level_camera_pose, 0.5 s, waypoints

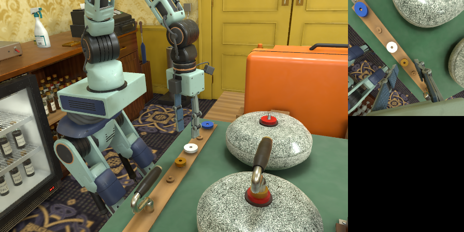R 16 424 784, 0 100 1, 69 0 -73, 51. Base. Camera 1325, -3 44 90, 100 6 0
R504606446500600501569500427051 B500500500

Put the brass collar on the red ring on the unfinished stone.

R497623445500600501569501427051
